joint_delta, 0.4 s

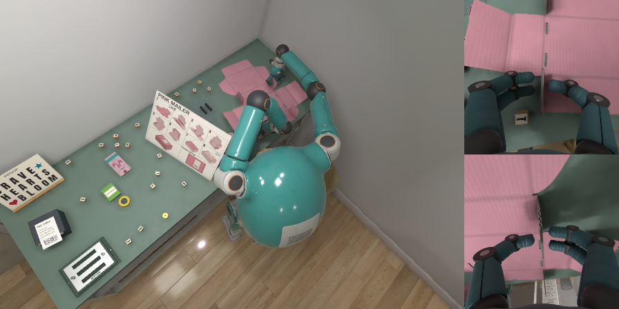R joints 98 48 -65 42 85 -97 95, 638 -311 846, -14 -2 -99, 18 -98 -1, 20, tips 0 -19 129, 12 18 131, -12 18 130. L joints 152 1 -116 105 -96 61 55, 400 -111 849, 60 11 -79, 18 -98 -1, 20, tips 0 19 130, 12 -18 131, -12 -18 131. Torso joints 413. Base. Camera -203 461 2133, 34 -25 -91, -35 -93 12

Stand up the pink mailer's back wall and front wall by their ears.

R500500500500500500500489t500504500i500492500m500492500 L500500500500500500500489t500496500i500508500m500508500
